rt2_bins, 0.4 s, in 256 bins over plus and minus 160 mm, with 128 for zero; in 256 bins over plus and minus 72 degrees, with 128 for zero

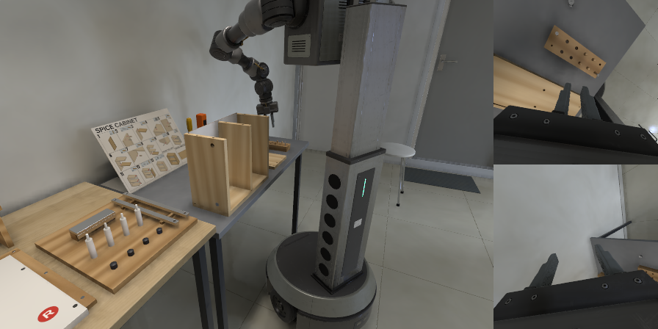R 624 -350 1221, 74 34 -57, -52 -24 -82, 70. L 411 30 893, -5 -18 -98, -65 -75 17, 20. Base. Camera -724 855 1279, 79 -46 -40, -52 -86 -3

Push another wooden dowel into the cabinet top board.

0 128 128 128 128 128 128 93 118 87 77 144 125 166 210 128 128 128
